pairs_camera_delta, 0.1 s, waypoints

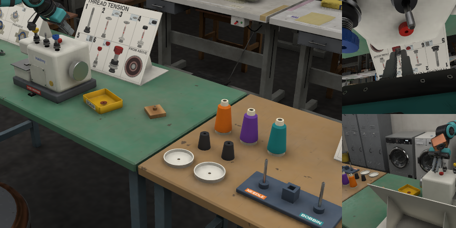R -385 -314 1818, 41 45 80, -77 -30 56, 11. Camera 819, 0 -88 -47

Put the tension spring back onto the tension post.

position x=-71 y=-13 z=-61 rotation rx=+0.0 ry=+0.3 rz=-0.2 grip=-11
